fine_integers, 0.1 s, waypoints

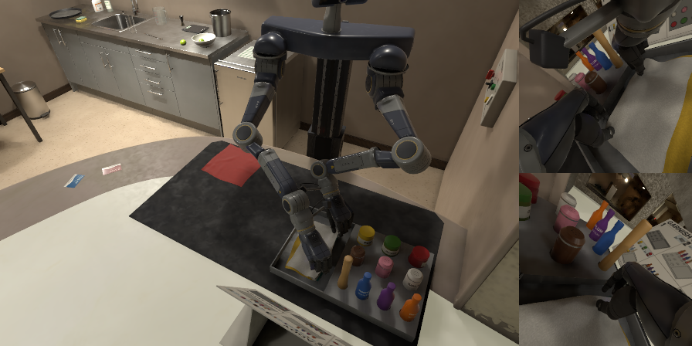R 594 165 35, 13 16 -98, 64 74 20, 7, tips 15 31 125, 15 63 125, 7 43 74, -10 40 66, -22 39 59. L 438 178 36, 15 14 -98, -67 -71 -20, 7, tips 15 -31 124, 15 -62 125, 6 -44 74, -10 -40 66, -22 -39 59. Base. Camera 1194 234 989, -67 -31 -67, -38 92 -4
59357,16462,3537,10753,28703,2976,713,1502,3092,12454,1521,6266,12544,651,4344,7445,-966,4017,6570,-2172,3913,5926,43764,17775,3643,-27455,10889,-1319,693,1484,-3098,12427,1530,-6229,12512,641,-4353,7412,-1016,-4019,6607,-2162,-3878,5936,0,0,0

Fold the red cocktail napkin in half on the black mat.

59333,16562,3901,10751,28706,2985,721,1514,3058,12467,1488,6256,12536,608,4353,7412,-967,4022,6580,-2158,3899,5925,43757,17923,3932,-27608,10940,-1142,781,1476,-3074,12448,1470,-6280,12594,629,-4358,7350,-1018,-4029,6630,-2097,-3937,5869,78,12,3
